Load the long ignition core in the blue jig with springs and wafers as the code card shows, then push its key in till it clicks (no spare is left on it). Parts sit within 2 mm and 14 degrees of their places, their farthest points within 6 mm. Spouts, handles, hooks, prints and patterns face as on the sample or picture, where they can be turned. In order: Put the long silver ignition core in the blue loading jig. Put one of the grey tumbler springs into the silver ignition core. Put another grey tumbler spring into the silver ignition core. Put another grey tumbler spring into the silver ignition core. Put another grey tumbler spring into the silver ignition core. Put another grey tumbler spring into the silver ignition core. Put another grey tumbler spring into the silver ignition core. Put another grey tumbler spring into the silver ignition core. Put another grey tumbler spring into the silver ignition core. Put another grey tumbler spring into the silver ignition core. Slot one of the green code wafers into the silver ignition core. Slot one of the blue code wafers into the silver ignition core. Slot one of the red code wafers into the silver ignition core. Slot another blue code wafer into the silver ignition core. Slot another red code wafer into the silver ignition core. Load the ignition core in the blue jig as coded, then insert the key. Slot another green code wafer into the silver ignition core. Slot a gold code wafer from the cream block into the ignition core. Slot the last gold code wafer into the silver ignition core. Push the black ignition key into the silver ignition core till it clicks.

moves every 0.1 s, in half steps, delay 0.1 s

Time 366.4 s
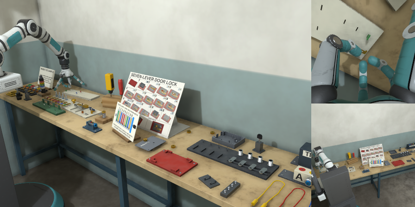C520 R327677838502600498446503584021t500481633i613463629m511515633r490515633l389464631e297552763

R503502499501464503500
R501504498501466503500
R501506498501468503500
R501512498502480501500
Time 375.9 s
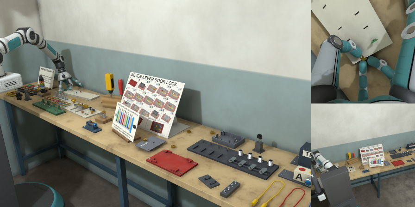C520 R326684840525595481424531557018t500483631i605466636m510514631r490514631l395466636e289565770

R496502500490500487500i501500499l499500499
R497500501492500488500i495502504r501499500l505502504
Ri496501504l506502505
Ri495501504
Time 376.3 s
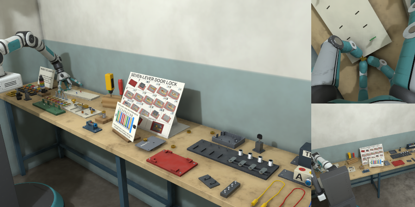C520 R325685840533591475427541555017t500484631i607466634m510513631r491513632l393466634e286571771

Rt500499502i507498494m500500502r499500501l493498494
Rt500498502m500500501l492497493
Ri507498494
hold
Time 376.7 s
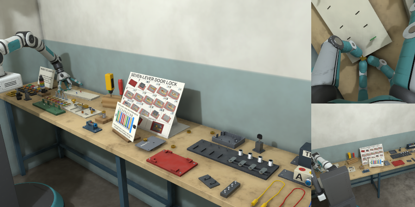C520 R325684840533591475427542555017t500483632i611464631m510514633r490513632l389464631e286572772

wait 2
R501496496501500503500t500497501m501502500r499502500
R503496497503500503500t500496501
R505496498505500504500r499502500
R505498498504500506500t500500499
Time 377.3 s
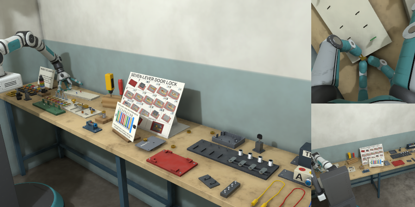C520 R325684840532592476427540555021t500481633i613463629m511515632r489514632l388463629e286571771

hold
R501500496503500503500
R501500498
R498500499
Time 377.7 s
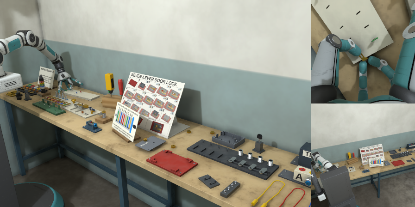C520 R326685840529593478425537556022t500480632i613463629m511515632r489515633l388463629e288569771

hold
R496498500
Rt500500501
R498498499
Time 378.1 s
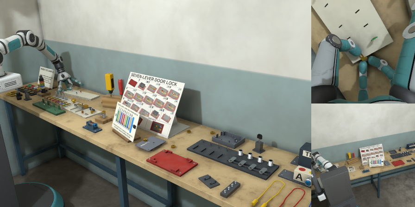C520 R325685840529593478425536556022t500480632i613463629m511515632r489515633l388463629e287570771

hold
Rt500501500
Rt500501500
hold
R501498496500498500500
R505496493500496500500t500502500m499499500r501499500
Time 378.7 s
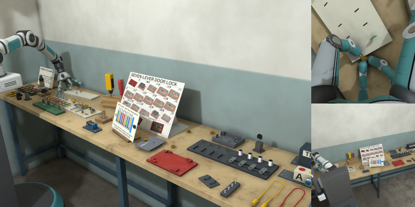C520 R325685841529593478425536556022t500481633i613463629m511515632r489515633l388463629e287570771

R505496493499496497500t500501499m499499499r501499499
R502496494499496497500t500502499i497501503m499498499r501498499l504501504
R500498496498496499500i496501504r501498499l506502505
R500498496498496499500t500500501i500500499m500500501r500500501l499500499
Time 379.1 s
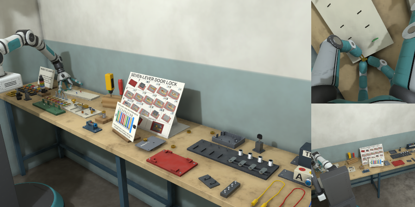C520 R326685840531593478424538553019t500483632i612464630m510514632r490514632l389464631e287569771

R500498496499496497500t500501500i501499499m499500500r501500500l498500498
Ri499500501m499499500r501499500l501500501
R501498498499500497500t500500501i502499498m500500501r500500501l498499498
R500500500t500500501i501500499m500500501
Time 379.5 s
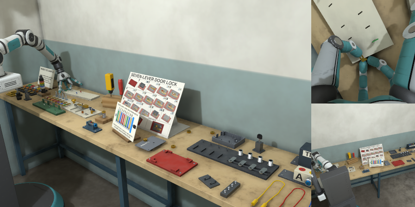C520 R326685840533592478423539551017t500484632i611464631m510514632r490513632l390464632e287569771

R498500499
Ri503499497
hold
hold
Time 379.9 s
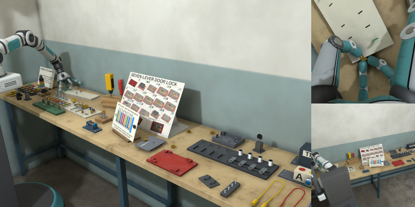C520 R325685840533592478424540551018t500483633i611464631m510514633r490514633l388463629e286570771

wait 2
Rt500501499i501500499m499499499r501499499
Rt500502498i499500501m499498498r502498498l503501503
Rt500502499i497501502l505502504
Ri497501503l506502505
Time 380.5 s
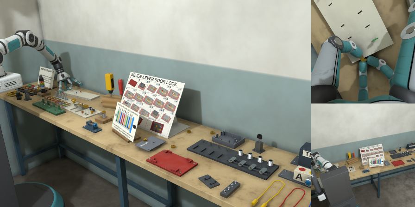C520 R325685840533592478424540551015t500484631i611464631m509513632r491513632l389464630e286570771

Ri497501502r500499500l506502505
R499498497i495502504
Ri496501503l504502503
Ri495502503l503501503
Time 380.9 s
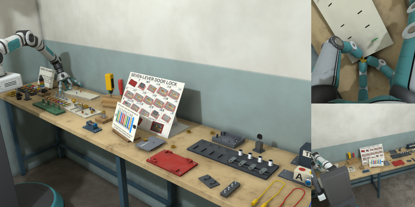C520 R325685840533592478424540551014t500485631i606466635m509512631r491512632l395466636e286570771

hold
hold
R501498498504500506500l498499498
R501496498508500512500l497499497
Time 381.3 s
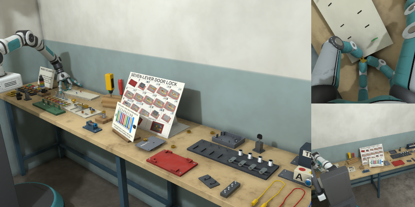C520 R325685840533592478424539551014t500485631i601467638m509512631r491512632l397467638e286570771

R503496497511502515500
R503496497512502518500
R501496496514502519500
R501494496513502520500
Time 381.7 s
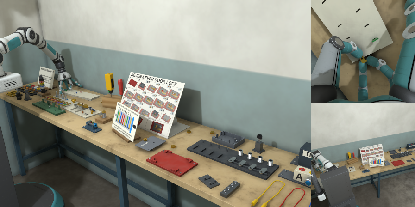C520 R325684840521597485420526554013t500485631i601467638m509512631r491512632l398467639e289565770

R501496496515504521500
R503494497517504522500m499499500
R503494497515504521500
R503494497514504519500
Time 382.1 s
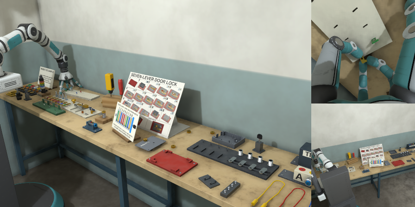C520 R325684840506600496419507558013t500485631i601467638m509512631r491512632l398467639e294559767

R501496496508502512500t500501500
Rt500500501i512496491m501501501r500501501l487496489
hold
Rl490497491
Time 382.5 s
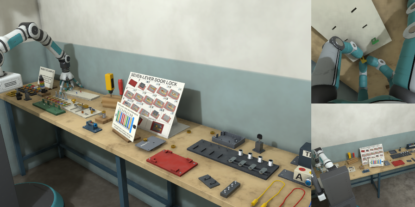C520 R325684840499600501420499560013t500486632i608465633m508512632r491512632l393465635e297557765

R501498498l497499497
Rt500499501
Rl498499498
hold
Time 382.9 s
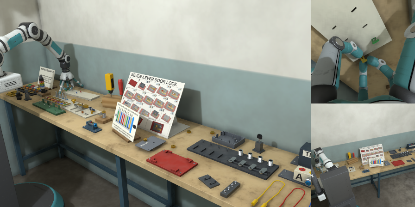C520 R325684840499600501420499560014t500486632i613463629m509512632r492512632l389464631e297557765

R501496496501500503500l498499498
R501496496503502503500
R504496495503502503500l499500499
R507496494l500501500
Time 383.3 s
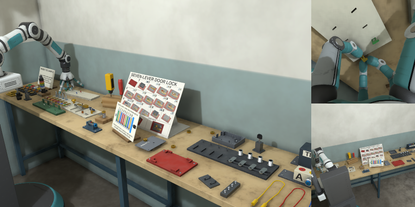C520 R325683840497600502420497560014t500485633i613463629m509512632r492512632l387463629e298557765

R509498493502500501500l499500499
R507498492
R507498492
R507498492l498499498
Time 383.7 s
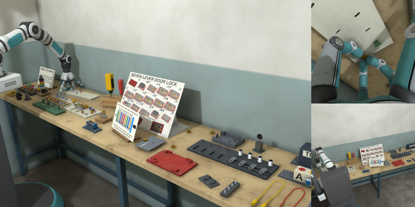C520 R327683839497600503420496560014t500485633i613463629m509512632r492512632l388464630e299556764

R507498492l499499498
R507498494l498499498
R505498493
R505498493
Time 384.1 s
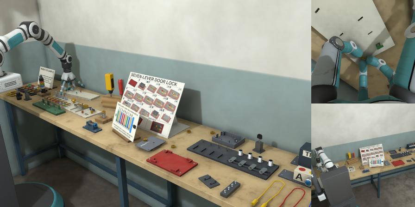C520 R328683838497600503420496560014t500485633i613463629m509512632r492512632l389464631e300556764

Rl497499497
Rl500500499
hold
Rl500500499
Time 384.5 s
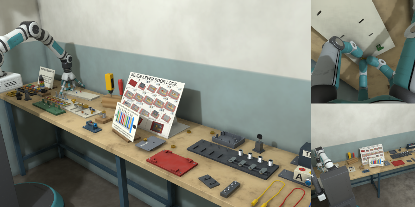C520 R329683838497600503420496560014t500485633i613463629m509512632r492512632l390464632e300556763

R499496497l496498496
R499492497l496499496
R499488497t500498500m501502501r498502500
R496488500497500497500t500494500m503505501r496505500
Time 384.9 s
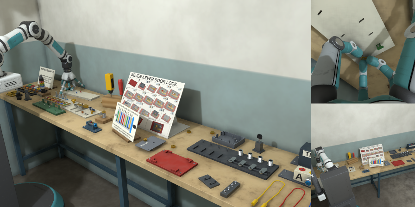C520 R328682838497600503420496560014t500485633i613463629m509512632r491512632l391465633e300555763

R492490503494500493500t500491499m505507500r494507500l498499498
R488492504t500493500r496506500l495498495
R488496502l495498495
R492498499
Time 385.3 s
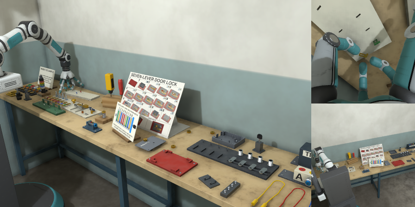C520 R326681839500600500420500560031t500476633i613463629m513519632r486519632l392465633e298555764

Rl498499498
Rl498499498
hold
Rl496499496
hold
R501498498500496500500t500503499m499498500r501498500
R503498499500482500500t500501499m500499500r500499500
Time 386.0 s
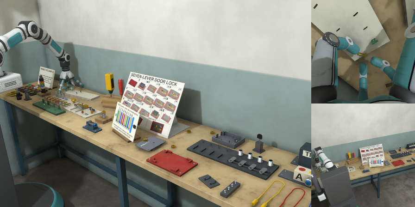C520 R326681839500600500420500560033t500475633i613463629m514519632r486520632l391465633e297555764

R503498499500472500500t500502498i497501503m499499499r501498499l498499498
R501500498500468500500t500501500i499500500m499499500r501499500l496499496
R501500498500468500500t500500501
R503500499500468500500t500501500i499500501m499499500r501499500l498499498
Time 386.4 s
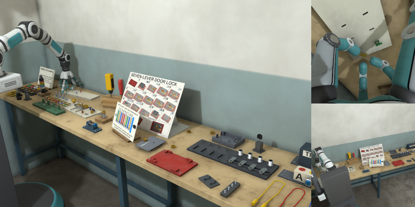C520 R326681839500600500410500543029t500478632i611464631m513518632r487518632l391465633e297555764

R503498499502468501500t500500501i502499498m500500501r500500501l497499497
R501498498502468501500i504499496r499500500l496499496
R501498498500468500500t500502499i502500498m499499499r501499499l498499498
R503500499500468500500t500502500i503499497m499499500r501499500l496499496
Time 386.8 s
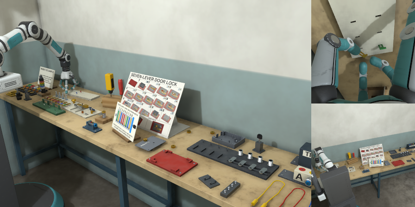C520 R326682840500600500402500520028t500478633i610464632m513518633r487518632l391465633e298556764

R503502499500474500500t500502499i502499498m499498499r501499499l497499497
R501504496500486500500i501500499r501499499l499500499
R500504496t500499500i504499496m500500501r500500501l496499496
R501504498t500500501i504499496m500500501r500500501l496499496
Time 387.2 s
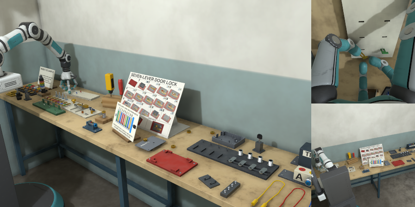C520 R327683840500600500400500504024t500480632i609465633m512516632r488517631l392465634e298557765

R501502498i504499496l494498494
Ri504499496l496498496
hold
Rl496499496
hold
Rl497499497
hold
hold
R501496498
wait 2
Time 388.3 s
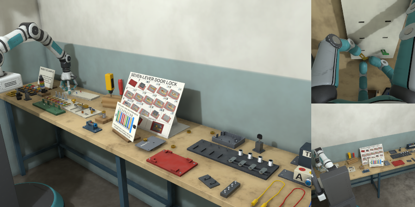C520 R327683840500600500400500504025t500480633i610465632m512516633r488517633l390464632e298557765

R499500497
R497500497t500502500m499498500r501499500
Rt500505500m497496500r503496500
Rt500505500m497496500
Rt500501500m499499500r501498500
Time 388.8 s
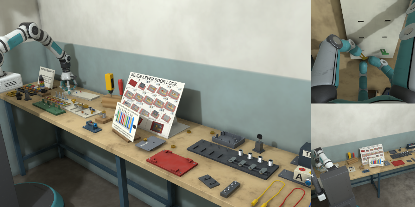C520 R326683840500600500400500504023t500481633i610465632m512515633r488516633l390464632e298557765

Rt500501499i502499498m499498499r501499499l498499498
Rt500502499i501499499m499499499r501499499l499500499
Rt500502499i500499500l500500499
Rl500501500
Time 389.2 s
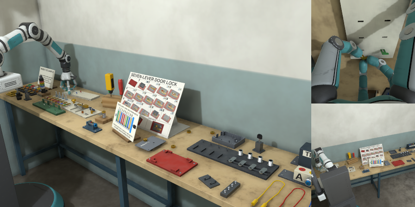C520 R326683840500600500400500504015t500485632i609465633m509512632r491513632l391464632e298557765

Rl499500499
hold
Ri499501500
hold
hold
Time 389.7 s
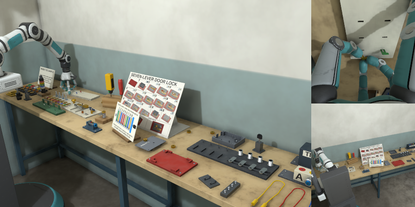C520 R326683840500600500400500504015t500485632i609464633m509512632r491513632l394466635e298557765

R501496498i498501502l498499498
hold
R499496497501514498500
R499496497500528500500
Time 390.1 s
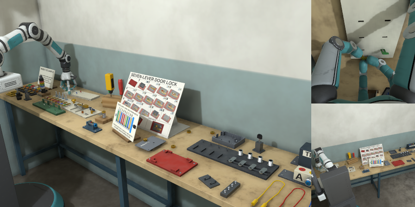C520 R326683840500600500400500505015t500485632i606466635m509512632r491513632l395466636e298557765

R499496497500532500500
R501498498500532500500
R498498499502534501500
R499498497502534501500
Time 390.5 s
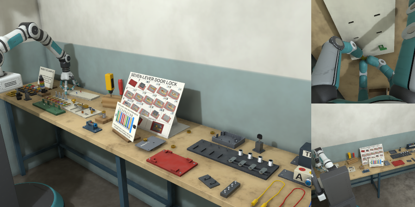C520 R326683840500600500404500529015t500485632i606466635m509512632r491513632l395466636e298557765

R499498497500534500500
R499498497500532500500
R498498499500532500500
R499496497500532500500
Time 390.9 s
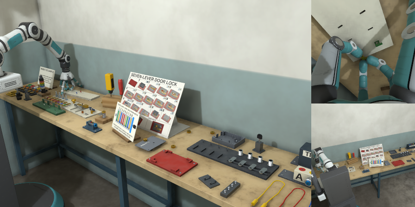C520 R326683840500600500415500552015t500485632i606466635m509512632r491513632l395466636e297557765

R499498497500520500500
Rl497499498
R501500498t500501500l499500499
Rt500499500m500501500r500501500l501500500
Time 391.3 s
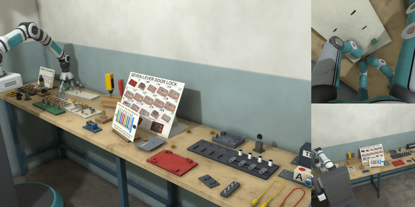C520 R325683840500600500422500562015t500485632i606466635m509512632r491513632l394466635e297557765

Rm501501500r499501500l501500501
hold
Rt500499500i503499497l497499497
Ri505498496l495498496
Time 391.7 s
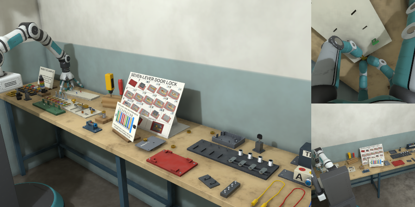C520 R326683840500600500422500562017t500484632i606466635m510513632r490514632l394466636e297557765

Ri506498495r500499500
Rl493498494
Ri502499498l496499497
R498498499499498497500l496499496
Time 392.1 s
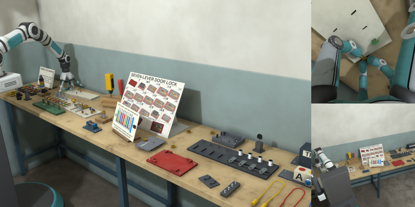C520 R326683840500600500422500562017t500483632i611464631m510513632r490514632l390464632e297557765

R497498501495498491500
R497500501489496485500
R497500501486496481500
R496502499483498478500
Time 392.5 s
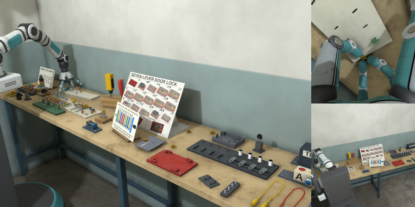C520 R325684840508600494421509560017t500483632i612463629m510513632r490513632l388463629e295559766

R498500499482500475500
R498502499483500474500
R500500500484500476500
R501500498488500482500
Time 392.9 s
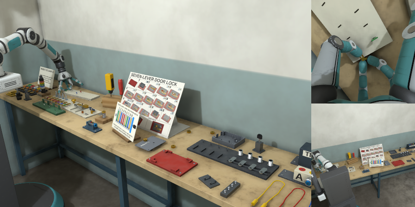C520 R325684840525595481424531557017t500483632i613463629m510513632r490513632l387463629e289566770

R499500497492500488500
R500500496496500494500
hold
hold
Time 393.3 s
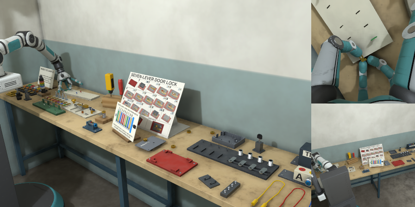C520 R325685840532592476427540555017t500483632i613463629m510513632r490513632l387463629e287571771

hold
R501498498
Rt500501500m499499500r501499500
Rt500501499m499499499l501500501
Rt500502499i498501502r501499499l504501504
Rt500500501i500500499r500501500l499500500
Rt500501499i499500501m499499499r501499499l502501502
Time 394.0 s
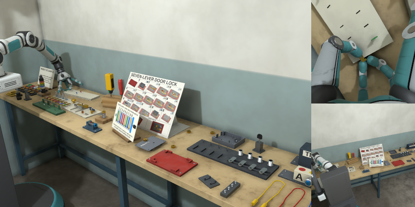C520 R326685840532592476427540555015t500484632i612463630m509513632r491513632l388464630e287571771

Ri497501502l502501502
Rt500501499i494502505m499499500l503501503
hold
Ri495502504l502500501
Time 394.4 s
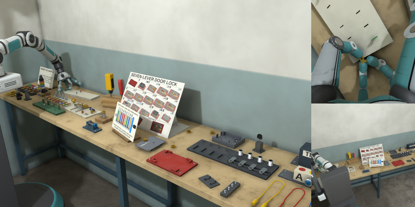C520 R326685840532592476427540555013t500485631i608465633m509512631r491512631l391465633e287571771

Ri495502504l502500501
Rt500499501i507498494r499501501l495498495
Rt500500501i505498496r500499500l497499498
R501496498506500507500i501499499l501501501
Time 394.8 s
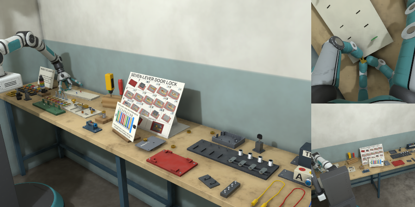C520 R326685840532592476427540555013t500485631i605466636m508511632r491512631l392465633e287571771

R501496498509500514500t500500501i504499496m500501501r500500501l497499498
R501496496509500514500
R501496496506500507500
hold
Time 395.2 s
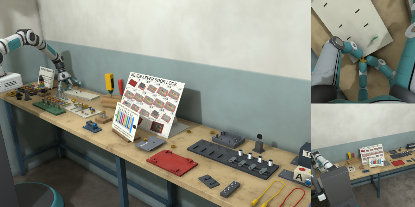C520 R325684840525595481424532557013t500486632i611464631m508512632r491512632l389464631e289567770

hold
hold
hold
hold
R501496496506500507500
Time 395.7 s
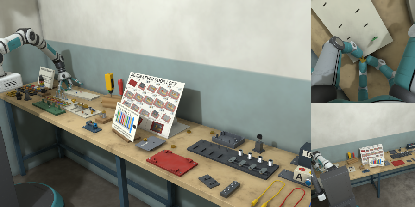C520 R325684840525595482424531557014t500485632i613464629m508512632r491512633l388463629e289567770

R501496496511500515500t500501500m499499500r501499500
R501496496514500519500t500502499i500500501m500499499r501499499l501500501
R503494497514500519500i498500502m499498499l505502504
R501494496514500519500i496501504r501499499l506502505
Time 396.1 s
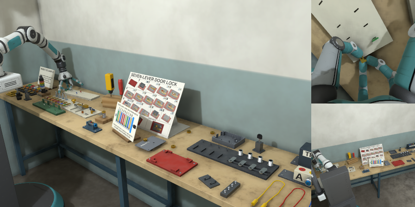C520 R325684841516598488422520559012t500486632i613463629m508512632r491511632l388463629e292563768

R501496496512500518500i494502505l506502505
R501496496511500515500t500501500i494502505l505502504
R503496497510500513500t500499501i503499497m500501501r500501501l494498495
R501496496507500509500t500501500i502499498m500499500r501499500l496499497
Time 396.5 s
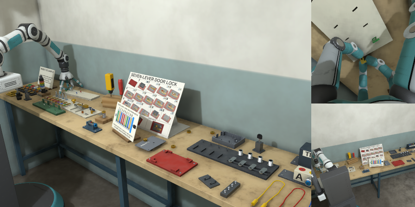C520 R325684841504600497420505560010t500487632i608465634m507510632r492511632l394465635e296558766

Rt500500501i505498496m500500501r500500501l494498494
Rl497499497
hold
hold
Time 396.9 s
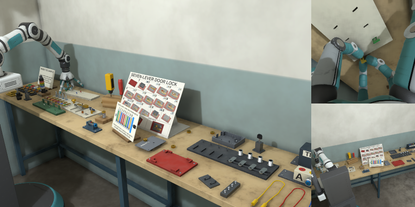C520 R325683841500600500420500560010t500487632i612463630m508510632r492511632l390464631e297557765

hold
Rt500501500
Rt500504500m497497500r503496500
Rt500505500m497496500
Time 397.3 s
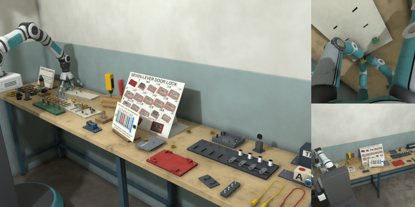C520 R325683841500600500420500560010t500487633i613463629m508510633r492511633l388464630e297557765

Rt500505500m497496500r503496500
Rt500505500m499499499r504495500
Rt500500499m498499498r503497499
Rt500500499i499501501m498498498r501499497l501501502
